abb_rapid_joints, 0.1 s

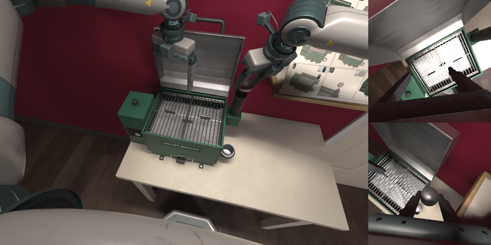R joints 93 36 -88 115 -102 79 51, 610 -100 349, 29 17 -94, 49 -87 0, 56. L joints 106 32 -109 103 -79 77 -134, 601 151 327, 0 0 -100, -35 -94 0, 120. Torso joints 766. Base. Head 12 55. Camera 127 15 760, 56 12 -82, 21 -98 0
T_ROB_R: MoveAbsJ [92.8,36.5,-88.2,115.5,-101.8,79.3,50.7], vmax, fine, tool0;
T_ROB_R: g_MoveTo 56.1;
T_ROB_L: MoveAbsJ [106.1,32.1,-109.0,102.7,-78.9,77.5,-133.6], vmax, fine, tool0;
T_ROB_L: g_MoveTo 119.9;
Set_torso [766.1];
Set_base [0.0,0.0,0.0];
Set_head [12.0,55.0];

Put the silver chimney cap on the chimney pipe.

T_ROB_R: MoveAbsJ [92.2,36.5,-88.5,115.6,-102.5,79.0,50.8], vmax, fine, tool0;
T_ROB_R: g_MoveTo 46.2;
Set_base [0.1,0.0,0.0];
